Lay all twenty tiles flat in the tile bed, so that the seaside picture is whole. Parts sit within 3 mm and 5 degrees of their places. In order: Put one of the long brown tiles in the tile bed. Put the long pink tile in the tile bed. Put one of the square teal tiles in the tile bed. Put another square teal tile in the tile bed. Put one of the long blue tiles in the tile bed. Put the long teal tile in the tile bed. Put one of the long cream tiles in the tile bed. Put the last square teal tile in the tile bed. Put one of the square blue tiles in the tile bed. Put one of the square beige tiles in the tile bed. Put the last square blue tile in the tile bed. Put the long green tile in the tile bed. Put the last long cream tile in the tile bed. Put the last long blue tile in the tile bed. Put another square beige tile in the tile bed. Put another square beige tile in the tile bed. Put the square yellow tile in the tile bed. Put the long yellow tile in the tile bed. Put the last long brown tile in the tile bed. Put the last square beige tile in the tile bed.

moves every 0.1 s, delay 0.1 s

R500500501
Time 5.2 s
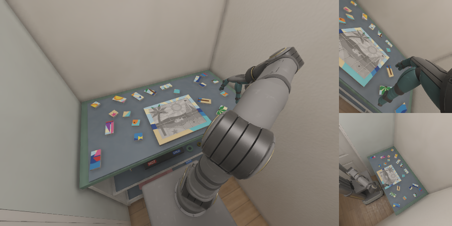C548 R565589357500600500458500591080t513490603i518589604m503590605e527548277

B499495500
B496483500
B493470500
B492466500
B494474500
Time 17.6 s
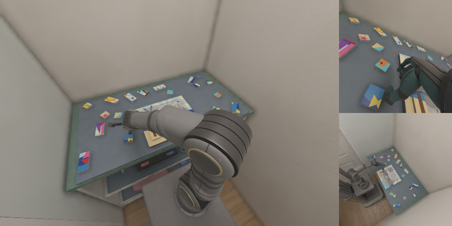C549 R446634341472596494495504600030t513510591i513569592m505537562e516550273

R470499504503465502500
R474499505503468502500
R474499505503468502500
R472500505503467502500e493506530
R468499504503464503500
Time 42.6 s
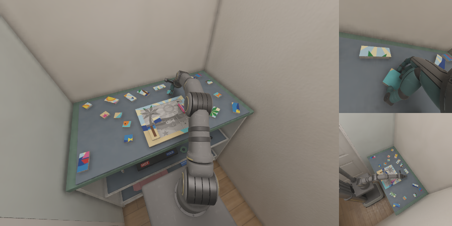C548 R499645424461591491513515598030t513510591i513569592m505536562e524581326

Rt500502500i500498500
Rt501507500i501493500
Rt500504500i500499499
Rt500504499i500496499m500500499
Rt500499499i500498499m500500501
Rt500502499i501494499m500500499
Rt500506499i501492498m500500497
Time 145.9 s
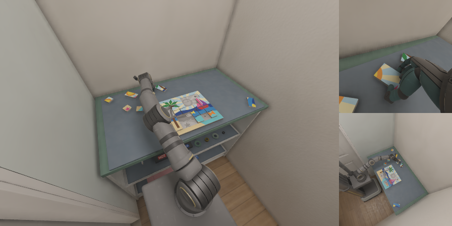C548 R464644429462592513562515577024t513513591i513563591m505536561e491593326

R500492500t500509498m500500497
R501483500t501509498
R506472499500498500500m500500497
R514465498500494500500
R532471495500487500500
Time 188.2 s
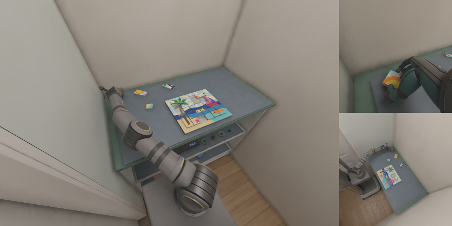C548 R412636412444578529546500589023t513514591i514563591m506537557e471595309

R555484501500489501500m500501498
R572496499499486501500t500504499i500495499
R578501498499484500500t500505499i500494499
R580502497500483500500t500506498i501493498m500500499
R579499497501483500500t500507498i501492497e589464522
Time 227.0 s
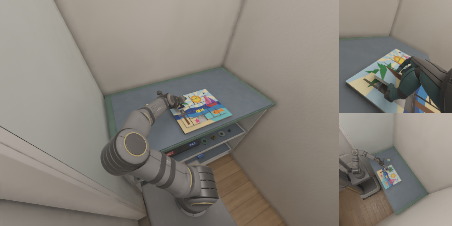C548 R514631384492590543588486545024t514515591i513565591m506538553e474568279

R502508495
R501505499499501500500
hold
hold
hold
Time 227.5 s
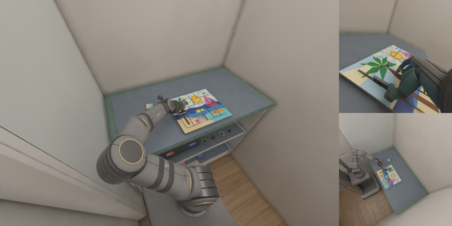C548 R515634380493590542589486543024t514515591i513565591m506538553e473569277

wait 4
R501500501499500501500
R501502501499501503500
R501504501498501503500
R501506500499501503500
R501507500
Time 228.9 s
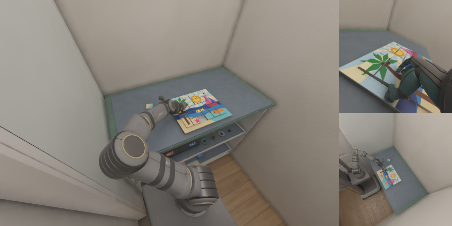C548 R515637380491591541590490543024t513515591i513565591m506538553e474568279

hold
hold
R501497501
R501496501
R501496501
R500497500
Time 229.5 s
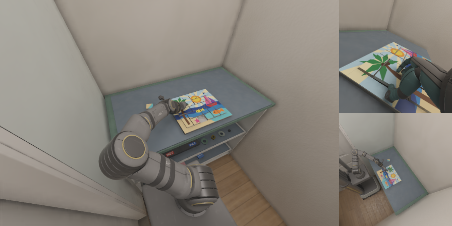C548 R515636380491591541590490543024t513515591i513565591m506538553e474568279

hold
hold
hold
R501500501500501502500
R501500502500502503500
R501501502500502503500
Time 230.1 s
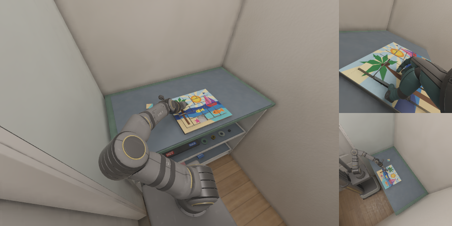C548 R515636380490591541590491542024t513515591i513564591m506538553e474567278

R500502501500501502500
R500503500
hold
hold
hold
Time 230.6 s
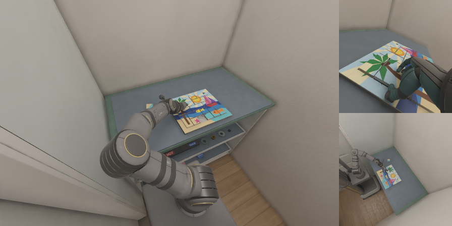C548 R515637380488590541591493541024t513515591i513565591m506538553e475567279

R501501501t501506499i501493498
Rt500502500i500498500
Rt500499500i500501500
R500499500t499498500i500502500
Ri500503500
Rt499497500i499503500m500499502
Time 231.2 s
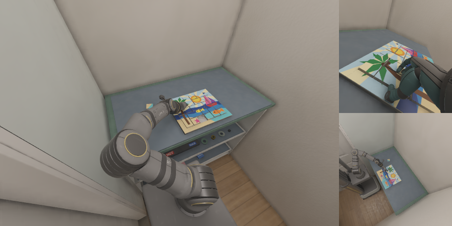C548 R515637380488590541591493541025t512514591i513566591m506538553e475567279

Rt500497500m500499505
hold
Ri500501500m500500505
R501495501m500500505
R500490501
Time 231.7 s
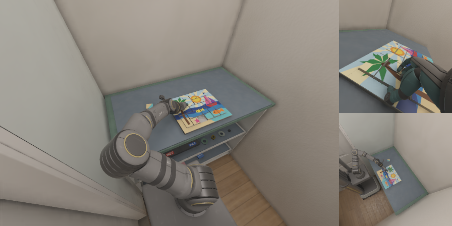C548 R515637380488590541591493541029t512511591i513568591m506537559e475567279

R496483504
R490479508500501500500
R476483517500503499500
R462490525500505499500
R448497528500508498500
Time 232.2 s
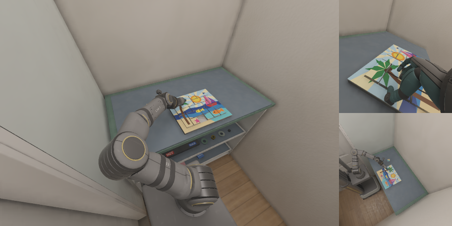C548 R511630383489590542591493540029t512511591i513569591m506537562e474568278

R441500527500510498500
R436501520500512498500
R435502514500513497500
R435505505500514497500
R439508499500514497500
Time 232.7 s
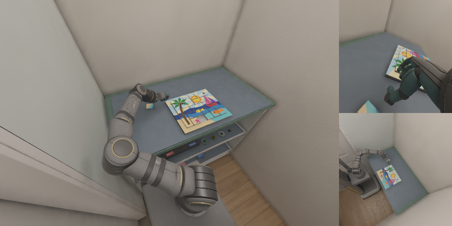C548 R487629393498591542596490525029t512511591i513569591m506537562e465584286

R454511495500511498500
R470513495500508498500
R486512497
R495510499
hold
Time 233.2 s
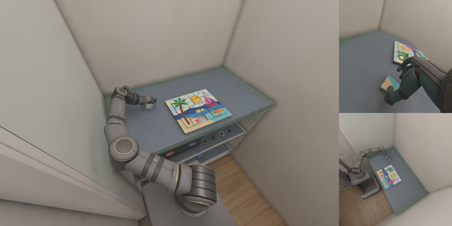C548 R468635391509590542598485510029t512511591i513569591m506537562e463595292

hold
hold
R501500501
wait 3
R501502500
R501505500499500501500
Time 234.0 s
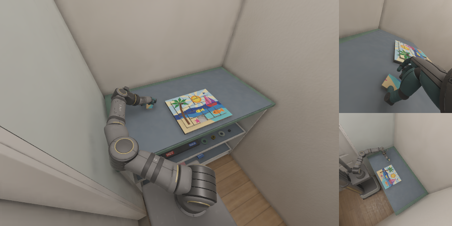C548 R468636392509590542598486510029t512511591i513569591m506537562e463596292

R501511500
R501514501
R502513501
R502509501
R501504500
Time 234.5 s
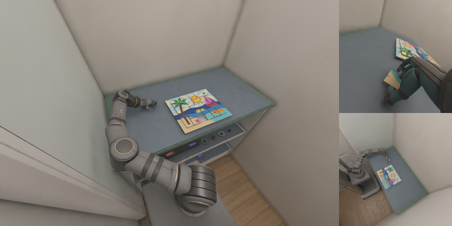C548 R468640392508591541599486510029t512511591i513569591m506537562e463597292

hold
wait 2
Rt501503500i500497500
Rt501506500i500495500
Ri501495500
Ri501495500
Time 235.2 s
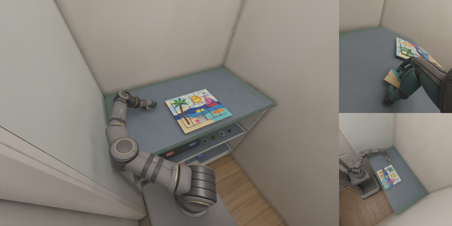C548 R468641391508591541599486510026t513513591i513566592m506537562e462598292

Rt500499499i500498499
Rt500502499i500496499m500500499
Rt500506499i501493498m500500497
Rt500507499i501493498
R501499501t500508498i501492498m500500497
R501492501t501506499i501494499m500500497
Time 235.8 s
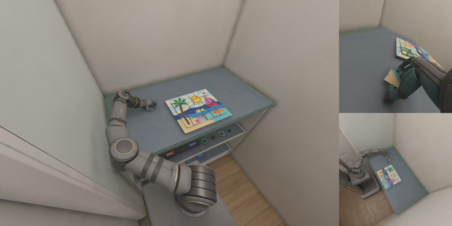C548 R468641391508591541599486510024t513514591i513564591m506537559e462598292

R502484501500499500500t500504499i500496499
R504472506500497500500m500500497
R507466513500493500500
R515472530500484500500
R524484545500476500500
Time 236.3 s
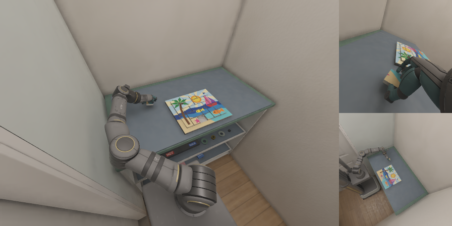C548 R469633393507591542598486513024t513514591i513564592m506537556e464594293

R531494554500469500500
R533498553501466500500t501505499i501495499m500501499
R534500546501465501500i501494498m500501498
R534501538501466501500t500506499i501493498
R534500529501467501500t500507499i501492498
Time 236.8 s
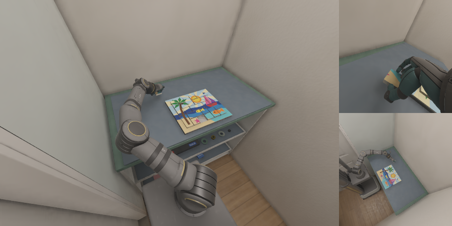C548 R480630413489591540584487553024t514514591i513564592m506538554e471584301

R534500521501468501500t500508498i501492497
R535500512501469501500
R535499505501470501500
R535498497501472501500
R534496492501473500500e587473506
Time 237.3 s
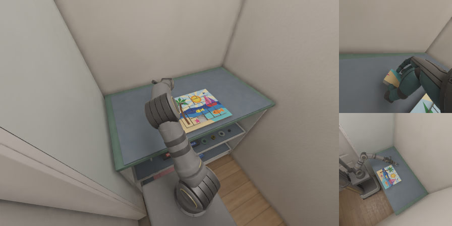C548 R496631421470591529548488587024t513514591i513564592m506538553e495565310

R535495485501474500500e583482499
R536495480501474500500e576489493
R537496474501475501500
R538496469501476501500
R538497464501477501500
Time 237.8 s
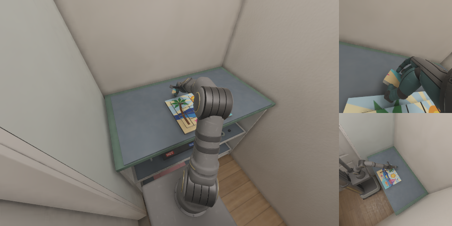C548 R509630415462591518516487598024t514514591i513564591m506538553e529557310

R538498460500478501500
R537499456500480501500
R537499453500481501500
R537500450500482501500
R537500448499483501500
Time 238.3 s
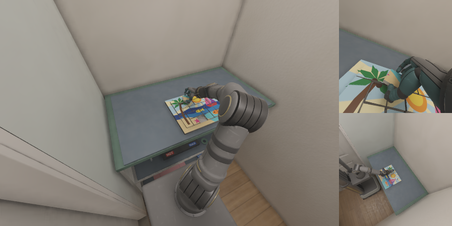C548 R527629395458591506483485597024t514514591i513564591m506538553e544555300

R535501446499484501500
R533501445499485501500
R531503445499487501500
R528505448499489501500
R520508459499492501500
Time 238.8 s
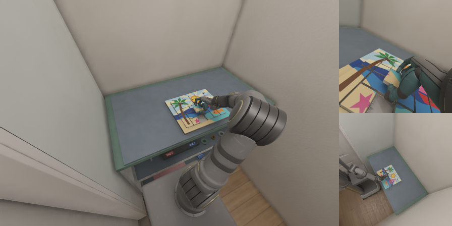C548 R542630372457590497462485591024t514514591i513564591m506538553e546552291

R513510473499494500500
R506510487
R502509495
hold
hold
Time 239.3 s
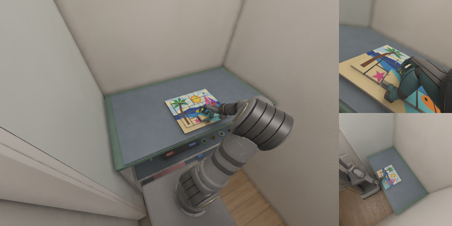C548 R547634362457590494456486589024t513514591i513564591m506538553e547552288

hold
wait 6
R499501501
hold
hold
hold
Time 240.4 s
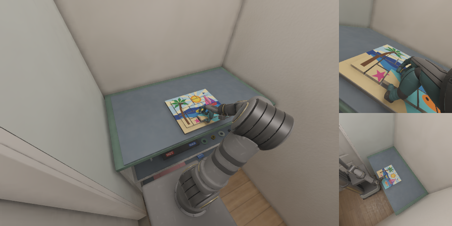C548 R546634362457590493456486589024t514514591i513564591m506538553e548552289

hold
R500502500
R500505500
R500508500
R500507501
R500505501
hold
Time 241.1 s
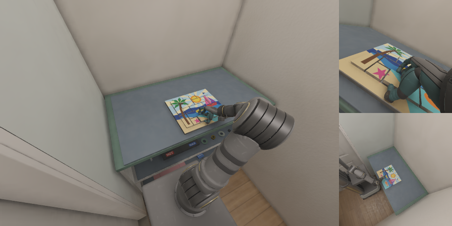C548 R546637362457590493456486589024t513514591i513564591m506538553e549553289

hold
hold
Rt500506498i501494498
Rt500502500i500498500
Rt500499500i500501500
Rt499498500i500501500
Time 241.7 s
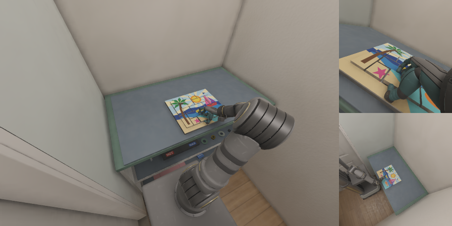C548 R546637362457590493456486589024t513514591i513564592m506538553e549553289

Rt499497500i500502500
Rt498497501i499504500m500500501
Rt500498500m500499504
Ri500502500m500500505
R500497500m500500505
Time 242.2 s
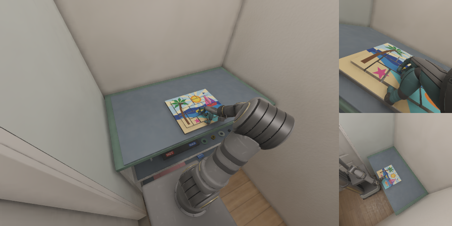C548 R546637362457590493456486589029t512511591i513568592m506537555e549553289

R500481500m499500505
R501459501
R504422505500500499500m500499503
R510396509500500497500
R522398520499500493500
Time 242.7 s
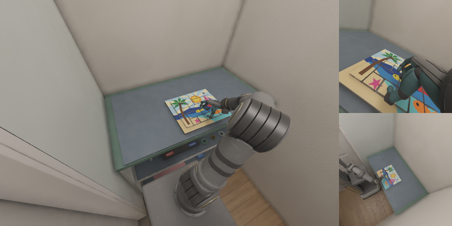C548 R547620363458591494456486589029t513510591i513568592m505537562e543550286

R536421531499501489500
R548455542499501485500
R552480545499502484500
R546495540499501485500
R536500532499501488500
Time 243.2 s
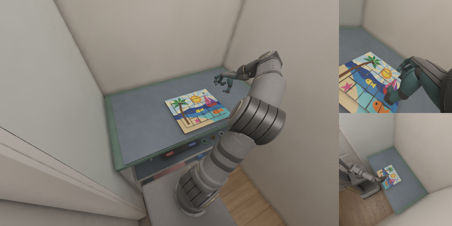C548 R565594377475597492456496589029t513510591i513568592m505536562e546552292

R522501520
R511501510
R503501504501500498500
R500500501501500499500
hold
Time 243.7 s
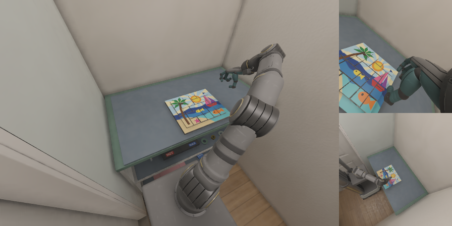C548 R573594384484598492456500590029t513510591i513568592m505536562e553559300

hold
hold
hold
hold
hold
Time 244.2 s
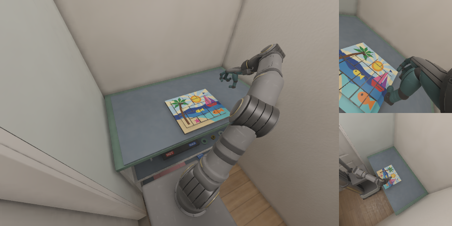C548 R573594384484598492456500590029t513510591i513568592m505536562e552559300

hold
hold
hold
hold
hold
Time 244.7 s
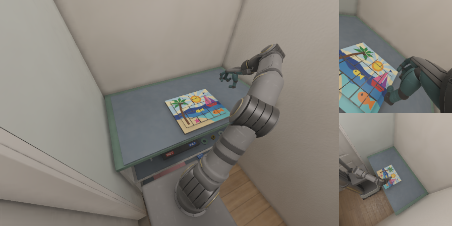C548 R573594384484598492456500590029t513510591i513568592m505536562e552559300

done
